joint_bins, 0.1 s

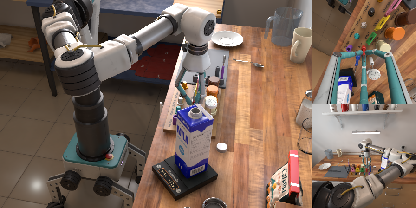R joints 109 63 -94 121 101 -94 54, 508 -280 1002, 1 1 -100, 100 7 1, 4, tips 0 -9 198, 7 4 199, -7 4 198. Torso joints 319. Base. Camera 582 -1231 1770, -16 76 -63, 98 21 0

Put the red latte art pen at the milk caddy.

128 128 128 128 128 128 128 7 128 128 128 128 128 128 128 128 128 128 128 128 128
